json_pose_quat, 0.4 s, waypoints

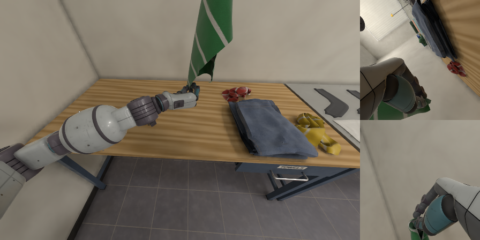R 718 -68 1494, 19 87 -45, 90 2 43, 0, tips 21 47 153, 32 63 155, 5 58 153. L 728 5 1041, 99 -17 -1, 17 99 0, 0, tips 21 -48 154, 31 -61 154, 5 -58 153. Base. Head 5 45. Camera 236 7 1327, 70 6 -71, 9 -100 0
{"right": {"position": [0.718, -0.068, 1.494], "rotation": [0.218, -0.511, -0.681, -0.477], "gripper": 0.000, "thumb": [0.021, 0.047, 0.153], "index": [0.032, 0.063, 0.155], "middle": [0.005, 0.058, 0.153]}, "left": {"position": [0.728, 0.005, 1.041], "rotation": [0.703, 0.061, 0.706, -0.061], "gripper": 0.000, "thumb": [0.021, -0.048, 0.154], "index": [0.031, -0.061, 0.154], "middle": [0.005, -0.058, 0.153]}, "base": [0.000, 0.000, 0.000], "head": [0.087, 0.785]}

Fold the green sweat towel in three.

{"right": {"position": [0.719, -0.070, 1.491], "rotation": [0.219, -0.511, -0.683, -0.474], "gripper": 0.001, "thumb": [0.025, 0.078, 0.140], "index": [0.029, 0.044, 0.145], "middle": [0.007, 0.051, 0.149]}, "left": {"position": [0.729, 0.008, 1.042], "rotation": [0.701, 0.062, 0.708, -0.063], "thumb": [0.025, -0.079, 0.141], "index": [0.028, -0.041, 0.145], "middle": [0.007, -0.050, 0.149]}}
